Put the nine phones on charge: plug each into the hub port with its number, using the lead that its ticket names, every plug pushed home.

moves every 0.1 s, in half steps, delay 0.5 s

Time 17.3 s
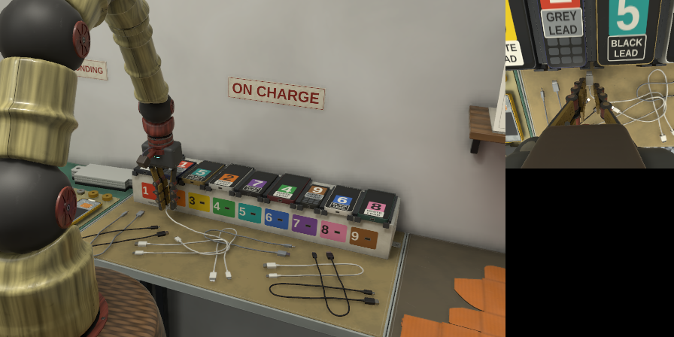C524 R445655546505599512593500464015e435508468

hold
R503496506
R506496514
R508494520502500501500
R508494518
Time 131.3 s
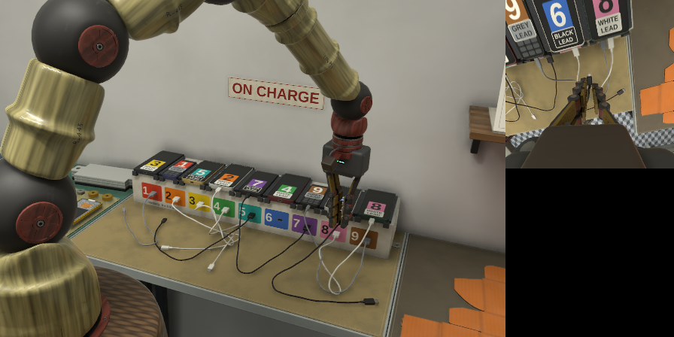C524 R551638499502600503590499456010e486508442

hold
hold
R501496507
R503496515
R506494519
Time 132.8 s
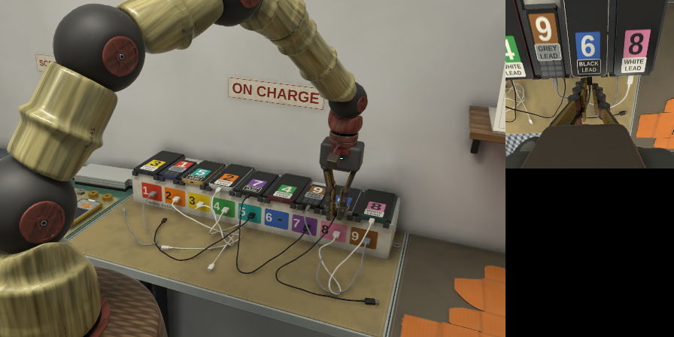C524 R552640510501600503594500465010e488514447

hold
hold
hold
R497492494
R493482487
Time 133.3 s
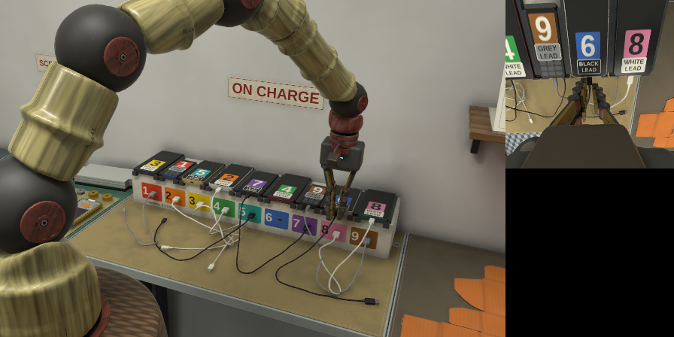C524 R552640510501600502594500465010e488514447

R493470478500502500500
R499472463501510498500
R509484446501522498500
R517496421503548499500
R528496404504570497510
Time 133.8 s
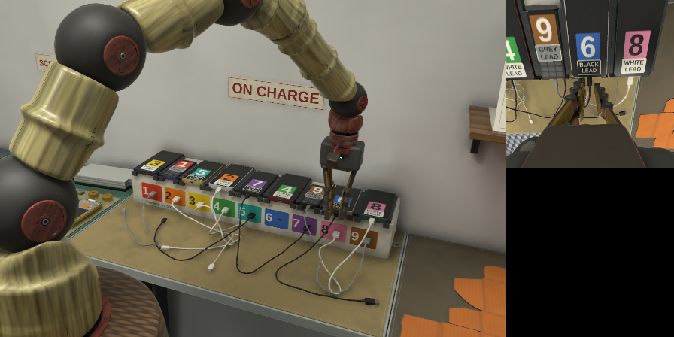C524 R552640510501600503594500465018e488512446

R529496395505582496500
R527498394503584495500
R526506396503584495500
R526520400502586496500
R523546415500586496500
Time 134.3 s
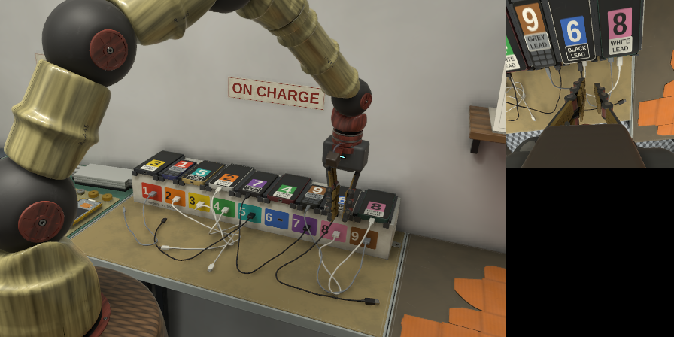C524 R555636497503600504583500445018e487506437

R517568434498582495500
R507574461498566495500
R502560483498546495500
R498534495499524497500
R496514498
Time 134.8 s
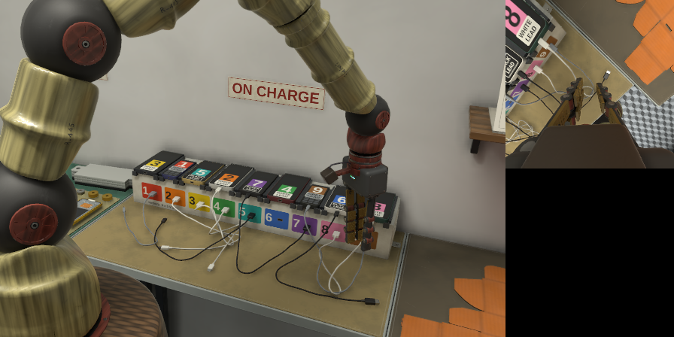C524 R562639471509600503525501403028e489503426

hold
hold
hold
hold
R496498498501500498496
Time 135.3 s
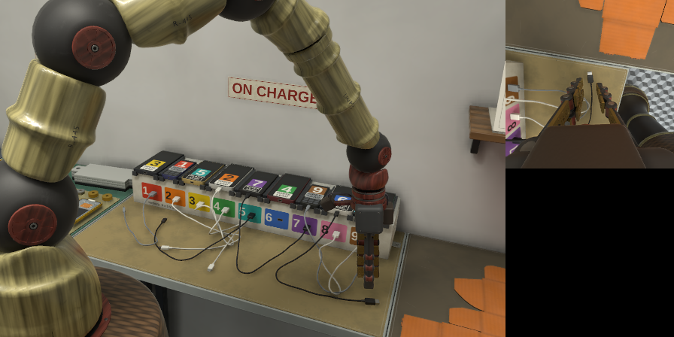C524 R564654464512599498482500402028e493510428

R496502498501498498500
R493514496499494502500
R493528496500490504500
R492544498502488505500
R493550496503490504500
R495538497501494503500
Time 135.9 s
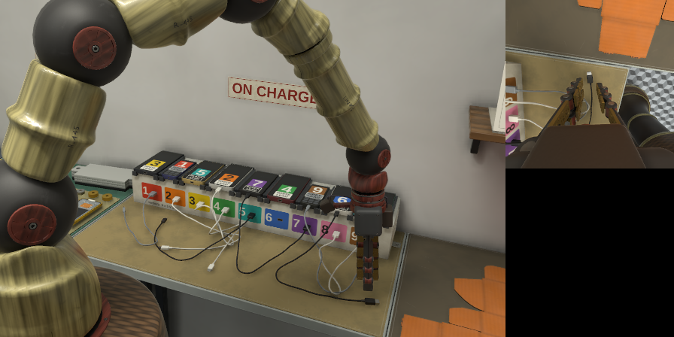C524 R564654464513599498482501402028e493510428

R496518498
hold
R496498498501500498500
hold
R496498498500500500476
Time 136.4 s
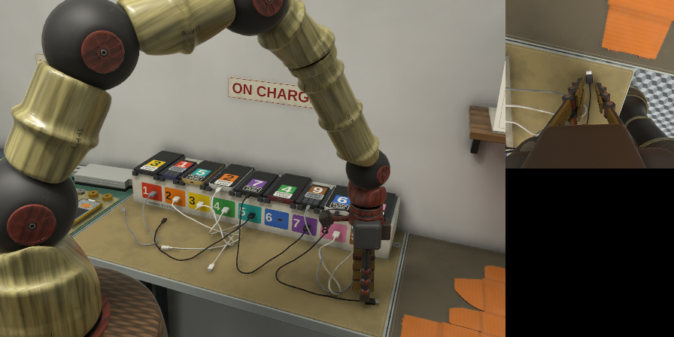C524 R563664464509600499490500400024e498516430

hold
hold
hold
hold
hold
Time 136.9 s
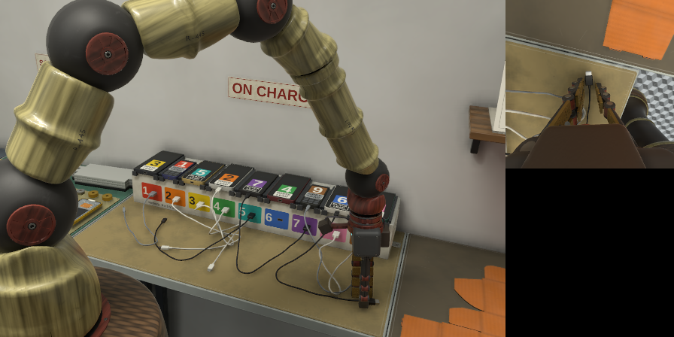C524 R563666464510600500491501400024e498516430

R498498499
hold
hold
hold
R498470499501494498500
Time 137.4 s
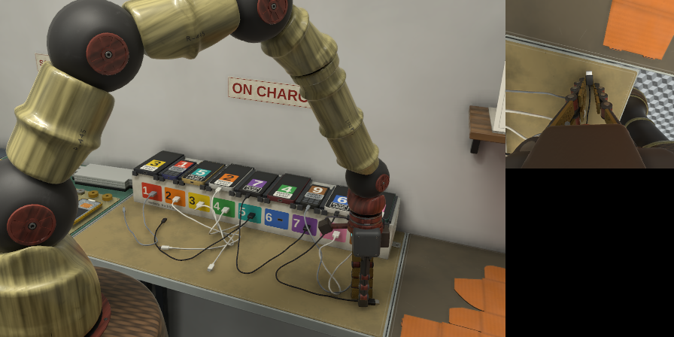C524 R563666464509600499491500400015e498516430

R498440499501486498500
R498396499501472498500
R492376502498460499500
R474372523498452499500
R452390547498450499500
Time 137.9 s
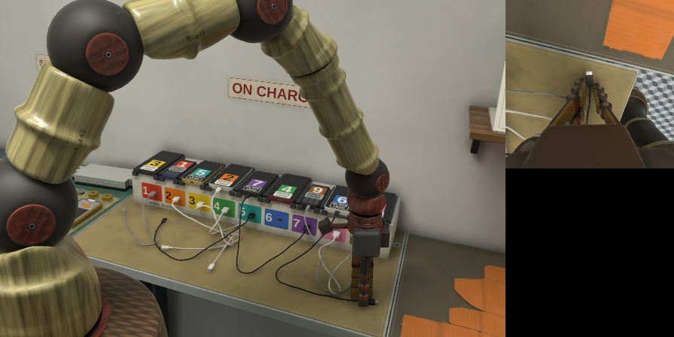C524 R563666464509600499491500400015e498516430

R430420576500450500500
R414448593500450500500
R406474600499450502500
R405486601500450500500
R405498601502450501500
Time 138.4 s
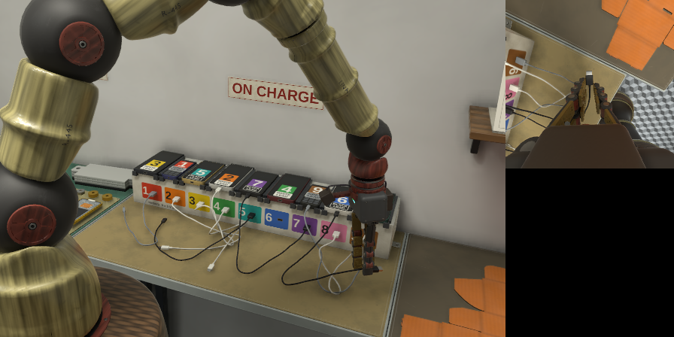C524 R560640466511599502521500402015e484499425

R407506602503450499500
R410524601502448501500
R414542597502450501500
R429572587502450501500
R445590573504452500500
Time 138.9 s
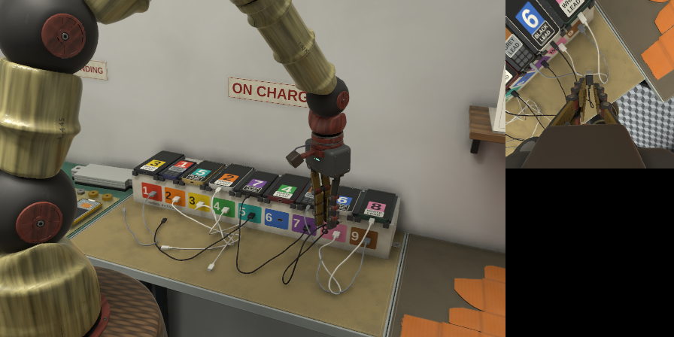C524 R539631490510599506559499419015e472495432

R466592547504462500500
R484574526504476500500
R495542509
R499518502
R498502499500500500500
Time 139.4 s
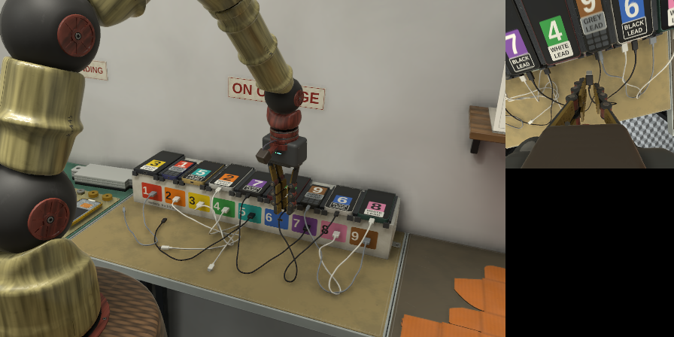C524 R519642514507599509587498452015e469503447

hold
hold
R501498507
R504498514
R504496518501500498500
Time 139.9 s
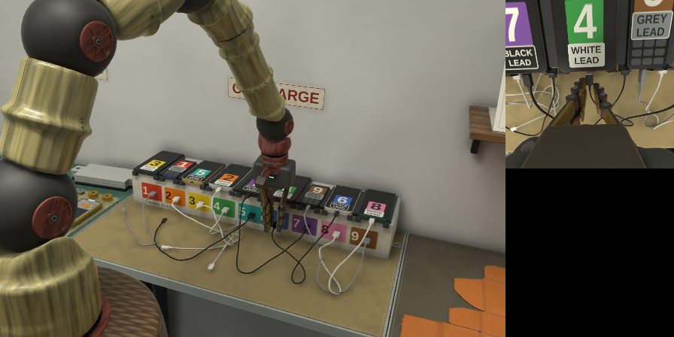C524 R516655519505599512594500465015e472510452

R504494518503500499500
R507490524505500498500
R511490531505500498500
R511490531506500497500
hold
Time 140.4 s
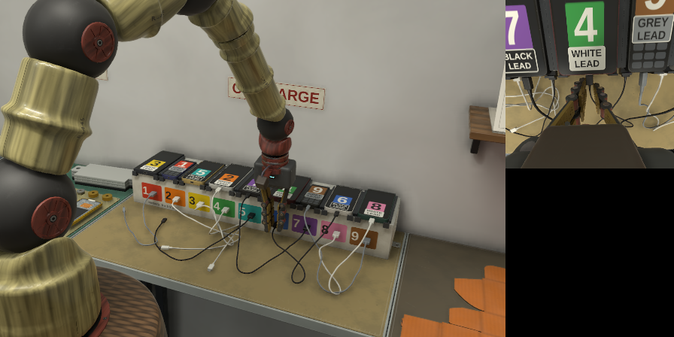C524 R517656521505599512594500465015e472511454

R509490525
hold
hold
R502494508504500497500
R498496499501500498510
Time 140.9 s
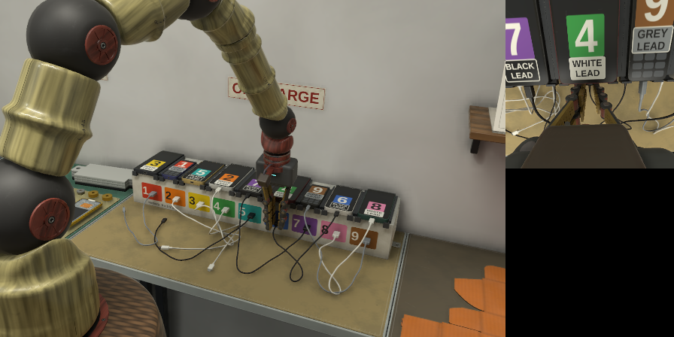C524 R517656523504599511593500465015e473513455

R498498499500500500508
R496498498
hold
hold
R497496496
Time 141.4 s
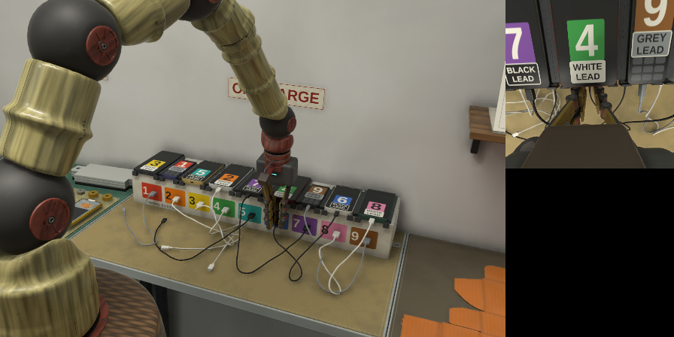C524 R518655524505599511593499464015e473513456

R498490495
R495480488
R492466482
R490456481500510500500
R488450480500522500500
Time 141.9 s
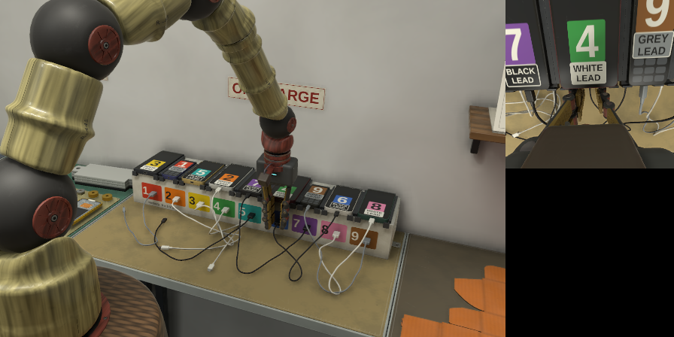C524 R518656524505599511593500464023e473513455

R485450481500546500500
R481452476497564501500
R476454473497576501500
R470458471499578502500
R465464468499580502500
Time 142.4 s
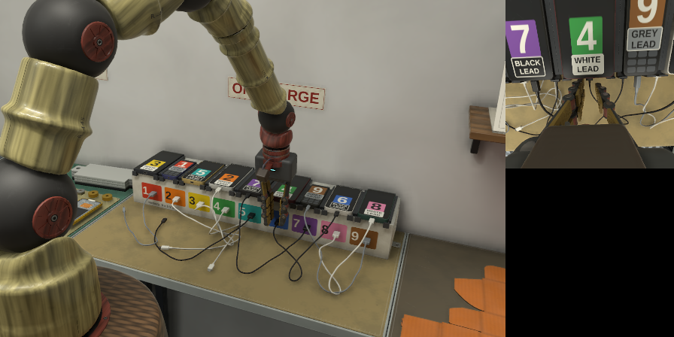C524 R517650521505599511592500461023e470507451

R461470468498580504500
R459476467498578504500
R457480466499578502500
R455486465499578502500
R452490467501578503500
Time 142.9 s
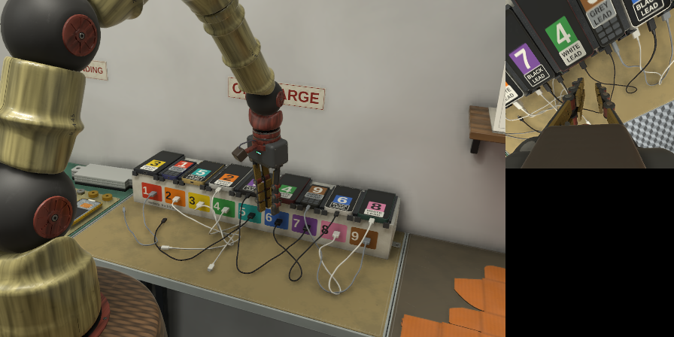C524 R511639515510599507556500417023e462498445

R452496467500578504500
R452500467501580503500
R453504468501580503500
R454508467501578503500
R456514468503578504500
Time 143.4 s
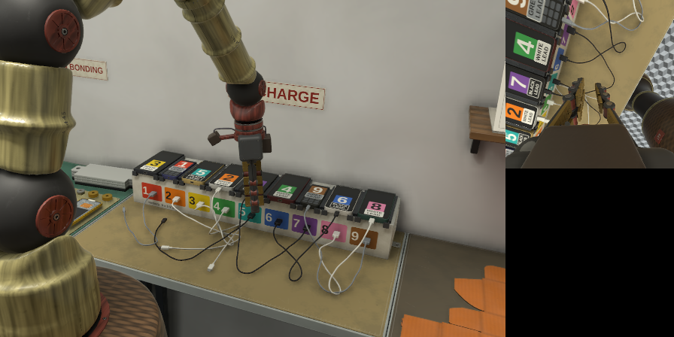C524 R501634507510600500492501400023e456493440

R459522471504578502500
R464530474502578501500
R467536478502578501500
R474544481502578501500
R481546485504578502500
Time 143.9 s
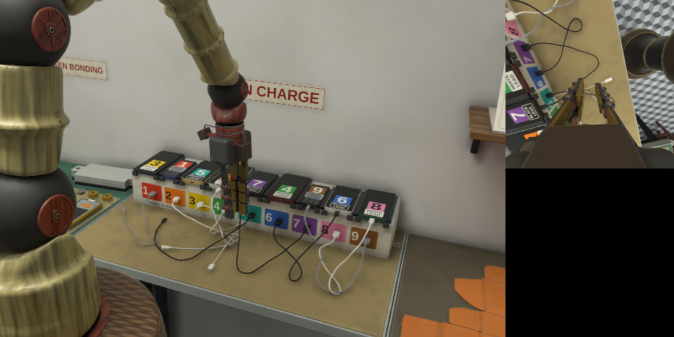C524 R489636499506600496431501428023e452491437

R488544489504572502500
R493538492503562499500
R496532495501542498500
R497526496500522500500
R500514500502510501500
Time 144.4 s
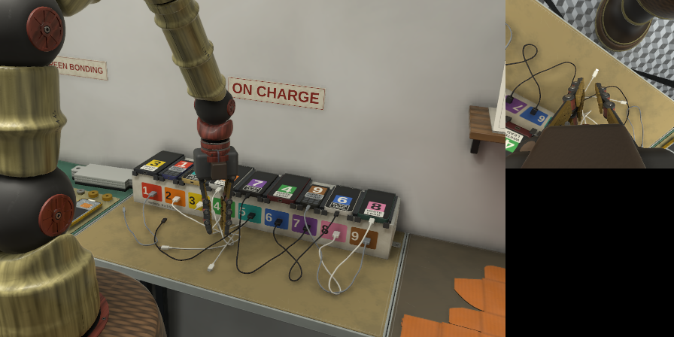C524 R481645494502600496401501487023e452495439

R501504498
hold
hold
R499498497
hold
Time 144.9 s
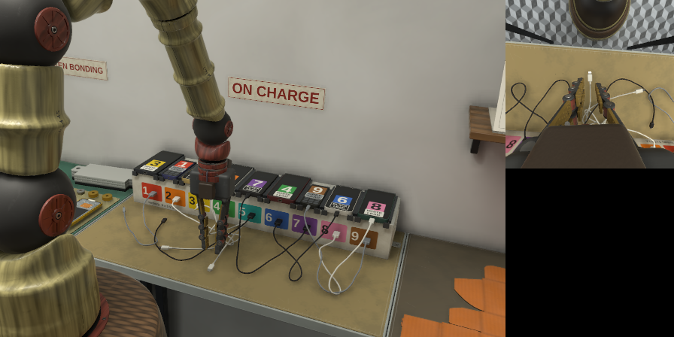C524 R480655493500600496403501526023e454499443

hold
hold
R499512502
R500530504500498500500
R500548504
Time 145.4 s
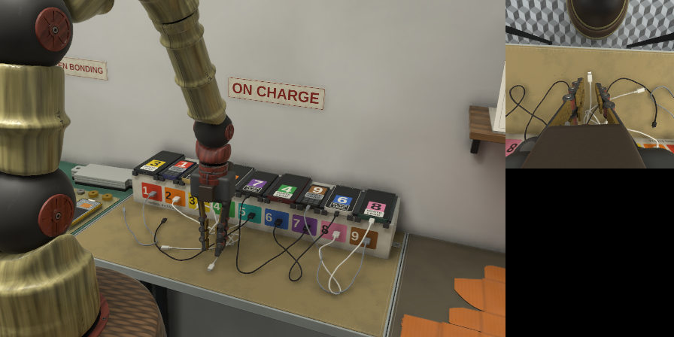C524 R480655493500600497404500527023e454499443

R502552505
R499538502
R498518499
hold
R500502500500498500477
hold
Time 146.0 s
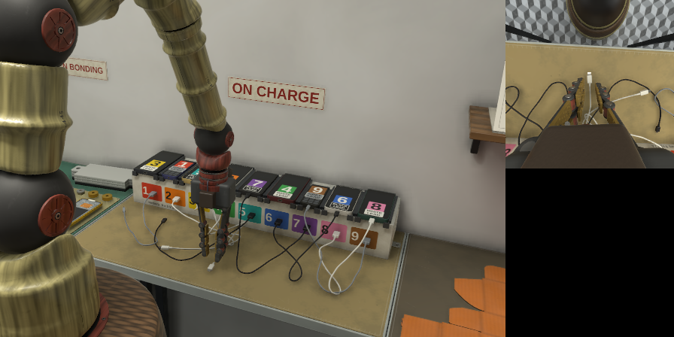C524 R480662494499600497403500526023e456505448

hold
hold
hold
R497500496
hold
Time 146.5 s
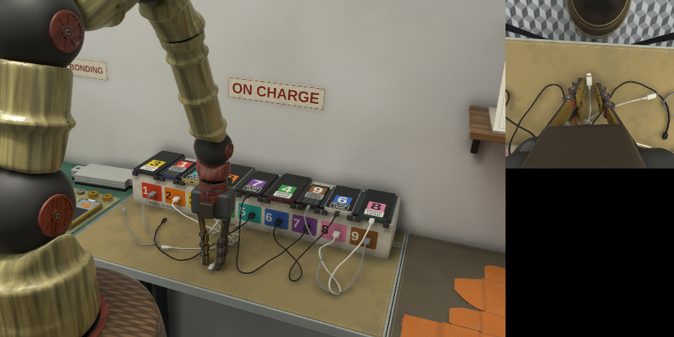C524 R480666495500600497403501526023e457507450

hold
hold
hold
hold
hold
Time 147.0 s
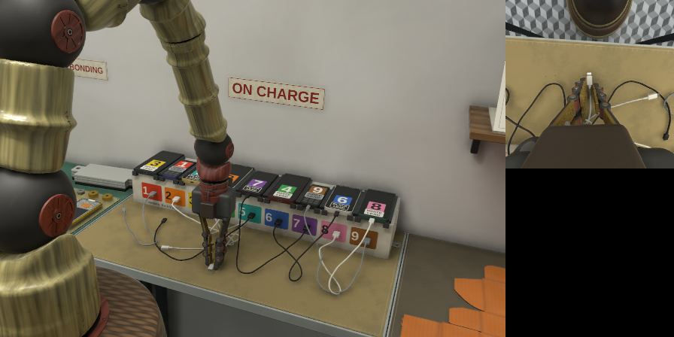C524 R480666495500600497403501525011e457507450

R499480497500492500500
R499462497500478500500
R500444500502452501500
R499440497500432500500
R499438497500420500500
R498440499498418499500
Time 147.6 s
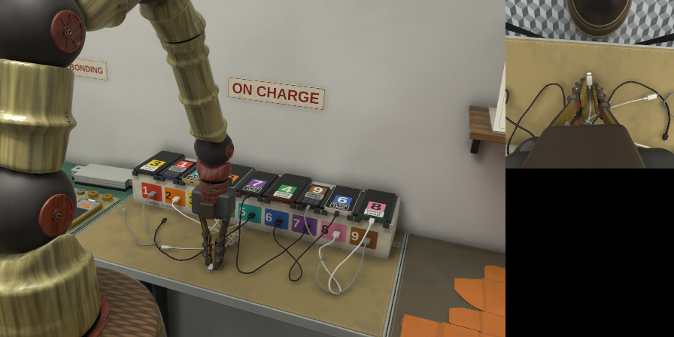C524 R480666495500600497403501524011e457506449

R504442502497418501500
R510442507500418500500
R518448509499418502500
R528452515500416500500
R537462520498416499500
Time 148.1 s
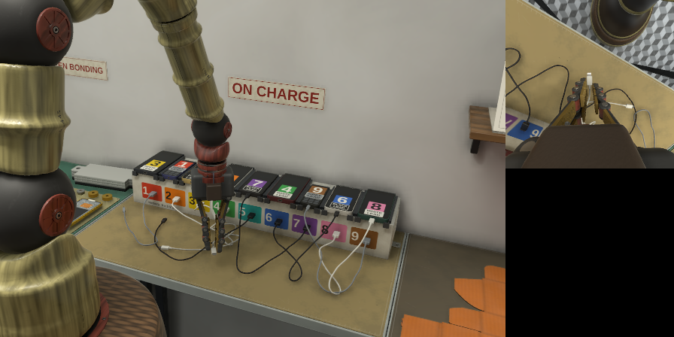C524 R480652494502600498405501469011e452497442

R543472525500418500500
R544480528500418500500
R546486529500418500500
R548490528501416498500
R548492528501416498500
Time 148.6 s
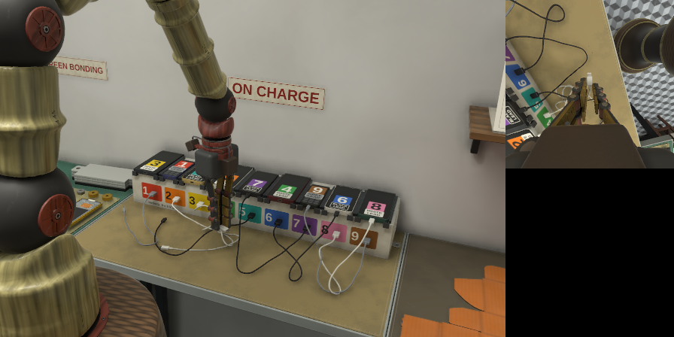C524 R485640498504600499449501414011e451492437

R548494528501416498500
R548496530500418500500
R546500529500418500500
R546502529501418498500
R545500531501416498500
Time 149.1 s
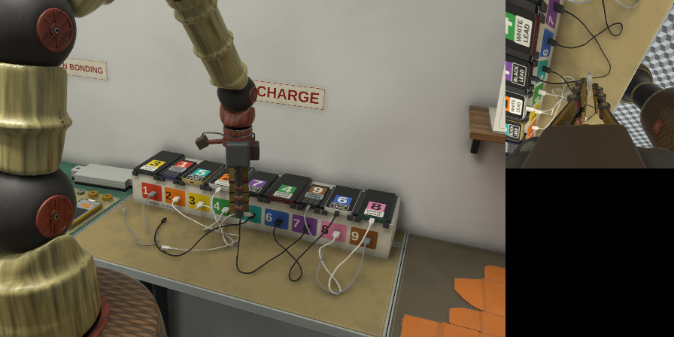C524 R497637505504600501518500402011e457494440

R542502532501420498500
R538508531501438498500
R532512529501460498500
R519510519
R507504508501494498500
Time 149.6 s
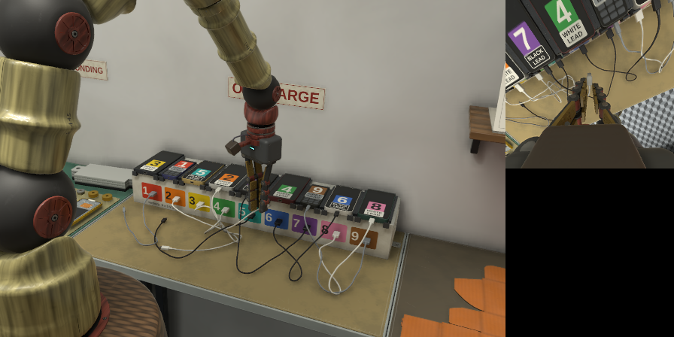C524 R509638513503600503578500437011e464499445

R499498502
hold
R496496498500500500500
hold
hold
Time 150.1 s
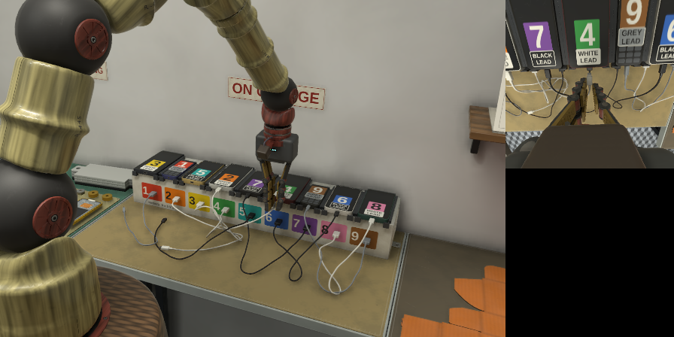C524 R516641519502600504593499465011e469504450

hold
R502496505
R503496511
R505496516
R506494519503500499500
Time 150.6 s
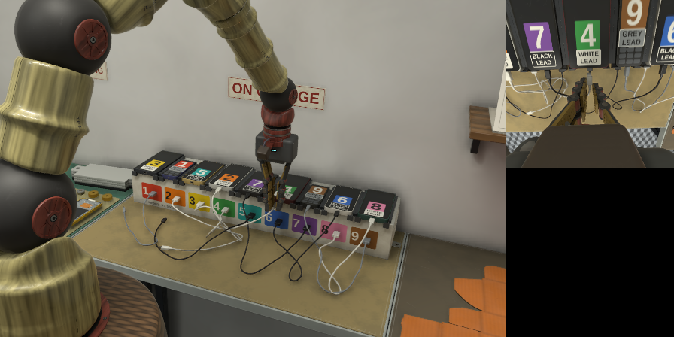C524 R516640519502600504594499465011e469504450

R506492519
R506492519
R505492516504500497500
hold
hold
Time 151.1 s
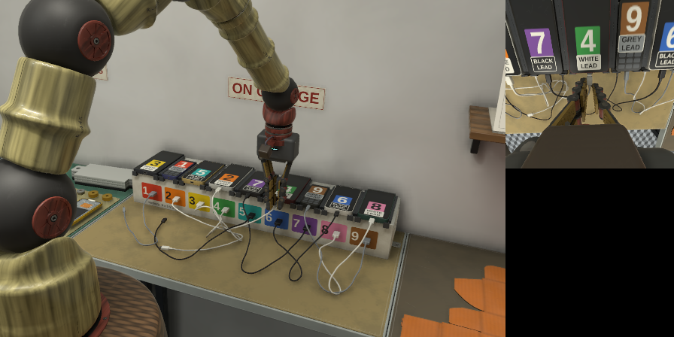C524 R517641522502600504594499465011e470506452

R502494505503500499500
R498494499500500500510
R499496497500500500508
hold
hold
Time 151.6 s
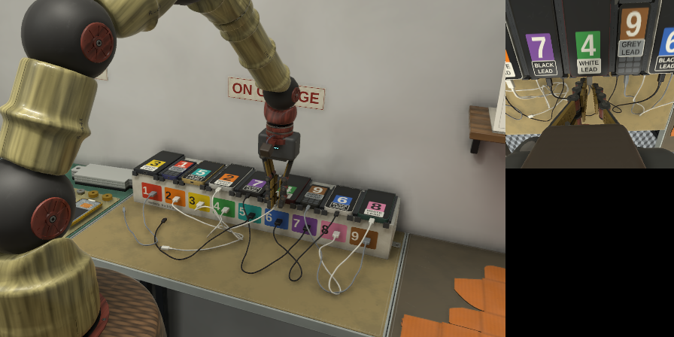C524 R517641523502600503594499465011e470507453

hold
R497496496
R496492495
R494480490
R489468483500498500500
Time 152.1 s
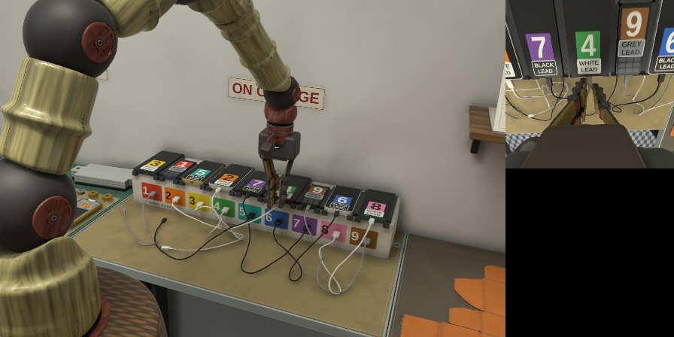C524 R517640523502600503594499465015e470507453

R471472473500490500500
R450486467500478500500
R420496467500452500500
R400496471500430500505
R383498476500418500500
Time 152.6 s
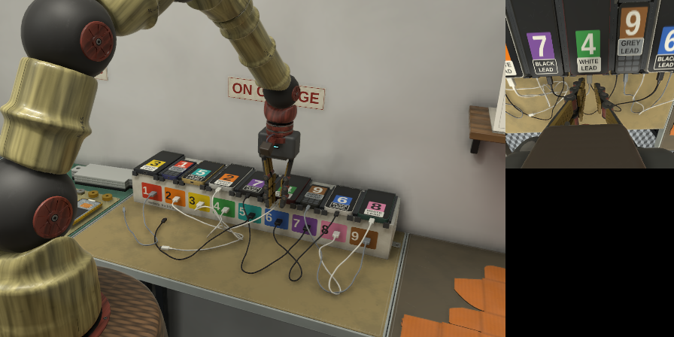C524 R517638522502600503594499465019e469504450

R382498480500416500500
R383498481500414500500
R384498484499414502500
R384506484499414502500
R385514486499416502500
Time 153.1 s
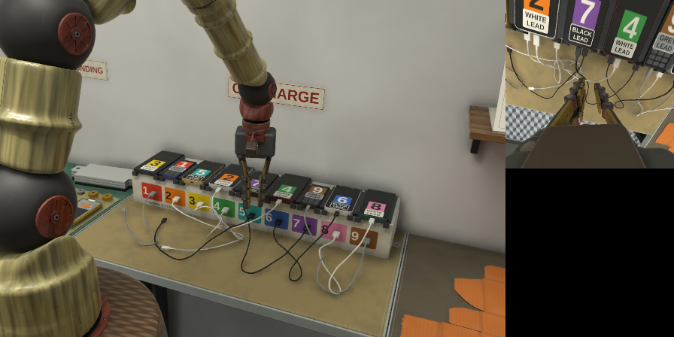C524 R497636515501600504600499509020e458496445

R389528486499416502500
R398542487499416502500
R422558488499422502500
R448566491501434503500
R473556495501456503500
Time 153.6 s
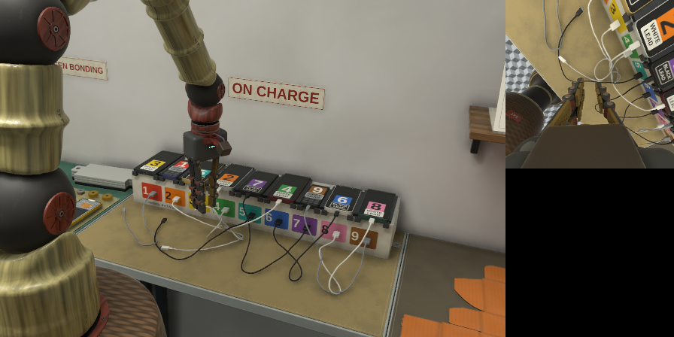C524 R468638511499600503568498574024e445492442

R490538497501476503500
R499518497
R502506496
hold
R501498498500500500500
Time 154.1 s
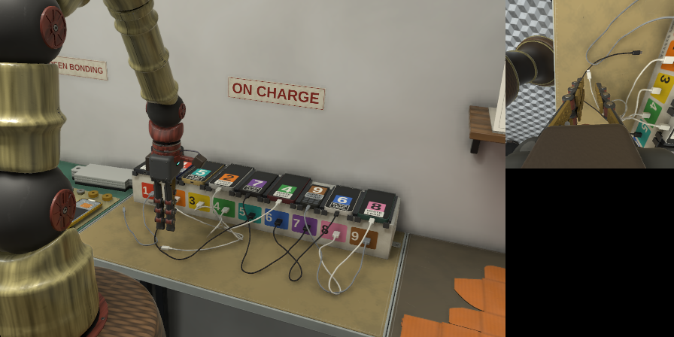C524 R450652509498600501514500599024e439498449

hold
hold
hold
hold
hold
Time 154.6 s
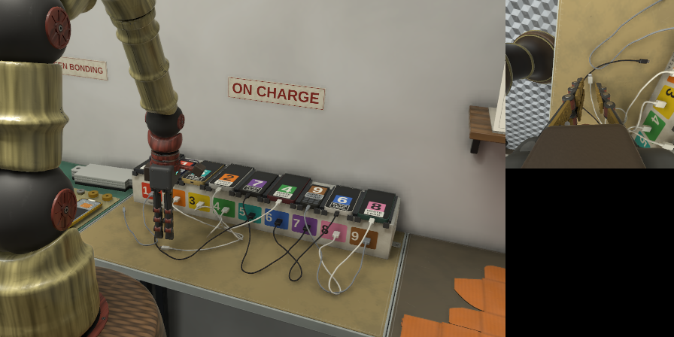C524 R450655509497600501510499600024e440500450

R504496497
hold
hold
R502498496
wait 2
R518506496500500500493
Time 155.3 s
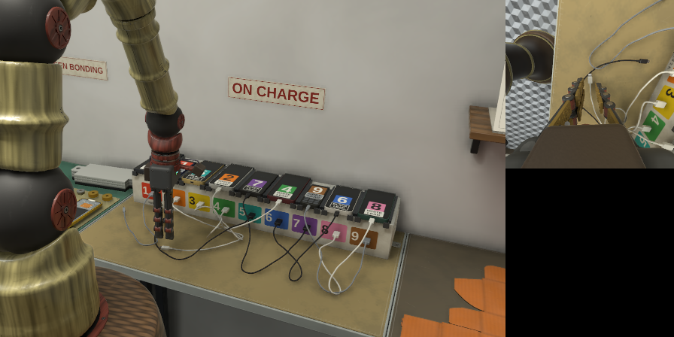C524 R450655509497600501510500600024e440500450

R534520496501502498500
R539542496499502497500
R529556497500502496500
R514546494
R504524497
R487504500
R476500498
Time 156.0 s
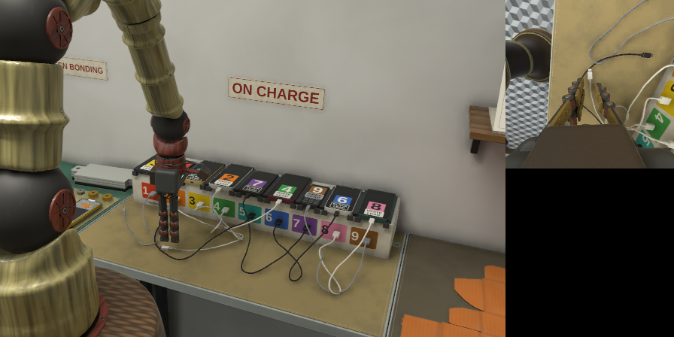C524 R455659509498600501511499599023e443503453

R475500500
R484500500
hold
R498500499500500500483
hold
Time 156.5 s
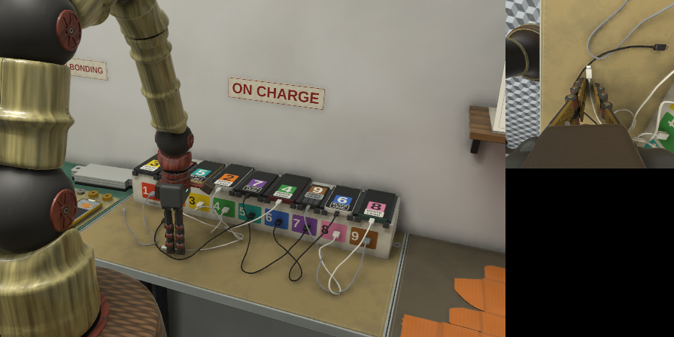C524 R454666509500600501511499599017e443507457

hold
R499498497501500503500
hold
hold
hold
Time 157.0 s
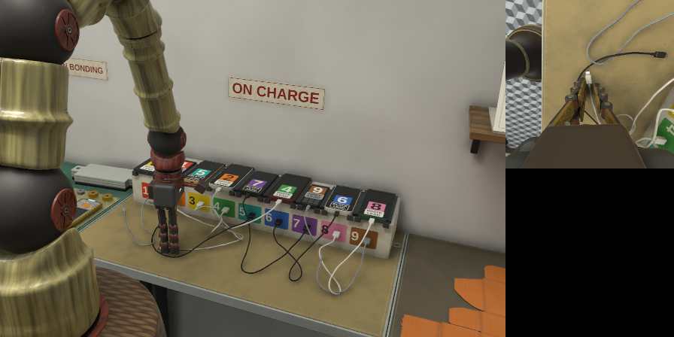C524 R452666509500600500511500599017e441507457

hold
hold
hold
R501498498500500500511
hold
